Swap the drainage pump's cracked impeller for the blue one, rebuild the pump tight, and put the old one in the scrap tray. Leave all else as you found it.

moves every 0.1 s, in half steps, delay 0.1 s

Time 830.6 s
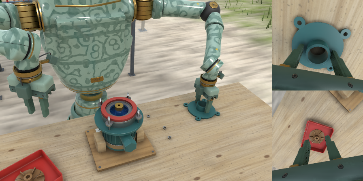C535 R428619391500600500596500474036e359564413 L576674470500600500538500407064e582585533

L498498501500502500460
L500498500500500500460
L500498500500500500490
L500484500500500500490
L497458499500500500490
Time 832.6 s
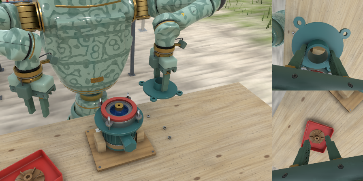C535 R428619391500600500596500473036e359565413 L518624436501600501538500408052e569559490

L394496443
L399496443
L406496447
L420498455
L440498465
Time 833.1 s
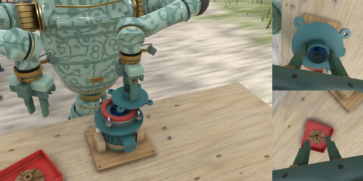C535 R428619391500600500596500473036e359564413 L491623420501600501538501408052e548556467

L463498479
L484498491
hold
hold
hold
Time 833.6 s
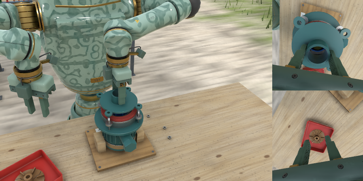C535 R428619391500600500596500474036e359565413 L485623416500600500538500408052e539556462

hold
hold
L503498501
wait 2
L501496502
hold
L499498503
L499510503
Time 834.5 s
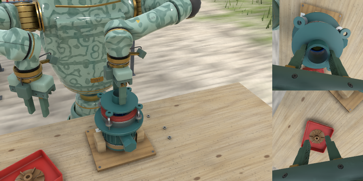C535 R428619391500600500596500473036e359565413 L485623416500600500538500408052e539557462

L499520503
L500522500
L500520500
L501516502498500501500
L499514503
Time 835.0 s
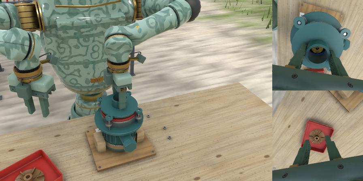C535 R428619391500600500596500473036e359565413 L485628416500600500538500408052e540560461

L501508502
hold
hold
L501504502500500500510
L501504502500500500505
